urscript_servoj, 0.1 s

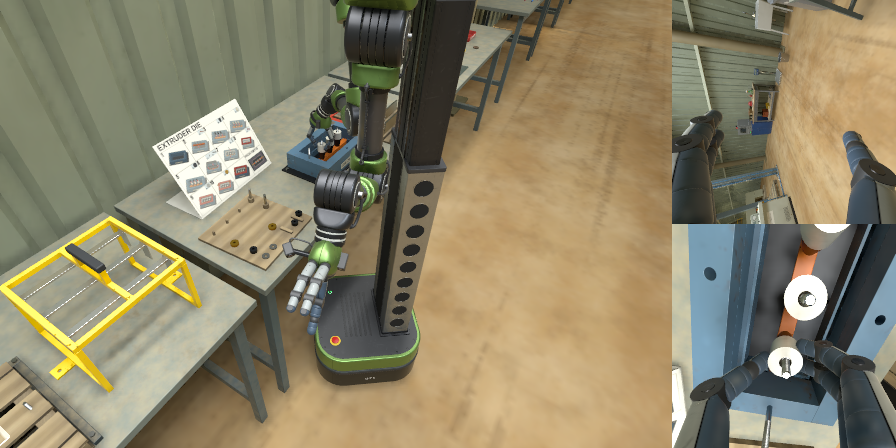R joints 83 -36 119 38 -68 106, 165 -381 944, 0 1 -100, -95 32 1, 25, tips 0 -21 145, 12 21 146, -12 21 146. L joints 68 -5 135 0 -100 0, 260 664 1246, 36 87 -34, -13 -32 -94, 126, tips 0 75 145, 12 -74 147, -12 -74 147. Torso joints 833. Base. Camera 252 1067 1846, -8 -73 -68, -100 10 1
servoj([1.4414, -0.6342, 2.0704, 0.6707, -1.1897, 1.8459]) # right
rq_move(204) # right
set_thumb([0.000, -0.021, 0.145]) # right
set_index([0.012, 0.021, 0.146]) # right
set_middle([-0.012, 0.021, 0.146]) # right
servoj([1.1893, -0.0888, 2.3565, 0.0057, -1.7420, -0.0041]) # left
rq_move(0) # left
set_thumb([0.000, 0.075, 0.145]) # left
set_index([0.012, -0.074, 0.147]) # left
set_middle([-0.012, -0.074, 0.147]) # left
set_torso([0.833])
set_base([0.000, 0.000, 0.0000])

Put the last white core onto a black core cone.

servoj([1.4405, -0.6344, 2.0678, 0.6713, -1.1862, 1.8443]) # right
rq_move(202) # right
set_thumb([0.000, -0.022, 0.144]) # right
set_index([0.012, 0.022, 0.146]) # right
set_middle([-0.012, 0.023, 0.146]) # right
servoj([1.1891, -0.0893, 2.3564, 0.0051, -1.7409, -0.0043]) # left
set_base([0.000, 0.000, -0.0001])
